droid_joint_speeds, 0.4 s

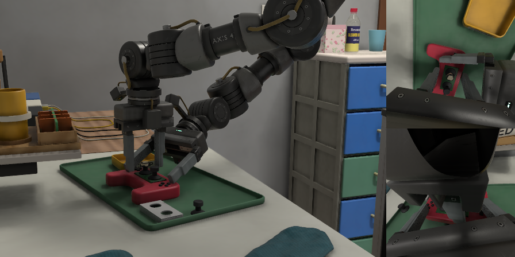R joints 6 -9 -18 55 -20 -3 164, 505 62 824, 66 63 -42, 69 -72 0, 110. L joints 28 -8 -25 53 -27 -80 -13, 518 41 835, 1 0 -100, -91 -42 -1, 54. Torso joints 945. Camera 546 1031 1108, -13 -97 -20, -99 13 0

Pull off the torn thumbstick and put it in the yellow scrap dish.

[0.00, 0.00, 0.00, 0.00, 0.00, 0.00, 0.00, 0.00, -0.01, 0.00, 0.02, 0.01, -0.01, 0.00, -0.01, 1.00, 0.000]
